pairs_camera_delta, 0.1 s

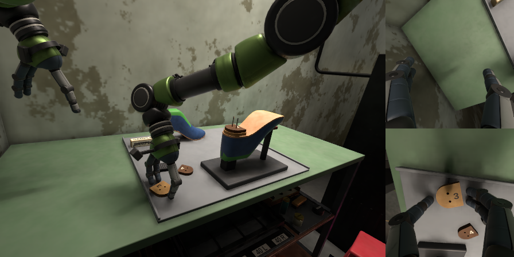R -83 157 496, -9 94 33, -67 -30 68, 61, tips 0 -40 145, 12 39 146, -12 39 146. L -375 -76 470, -23 83 50, 96 29 -4, 126, tips 0 75 145, 12 -74 147, -12 -74 147. Base. Camera 342, 9 -94 -33

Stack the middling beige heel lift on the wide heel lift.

R: position x=+0 y=+4 z=+1 rotation rx=+0.1 ry=+0.0 rz=+0.0 grip=+1 thumb thumb_x=+0 thumb_y=+0 thumb_z=+0 index index_x=+0 index_y=+0 index_z=+0 middle middle_x=+0 middle_y=+1 middle_z=+0 | base forward=+0 left=+0 turn_left=+0.0
